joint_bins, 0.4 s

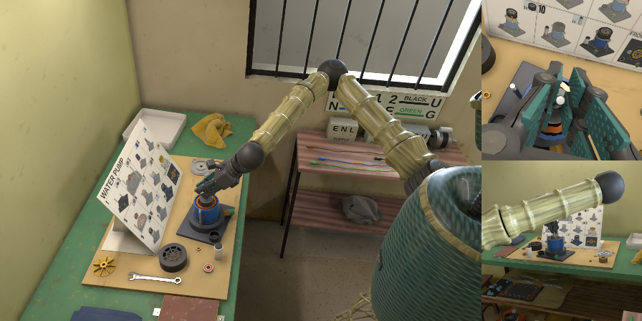R joints 112 49 67 122 58 63 78, 769 -154 182, 65 6 -76, 10 -100 0, 11. Torso joints 628. Base. Camera 474 679 1065, 16 -75 -65, -97 -24 5

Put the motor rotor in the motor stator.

126 128 127 128 126 126 129 15 128 128 128 128
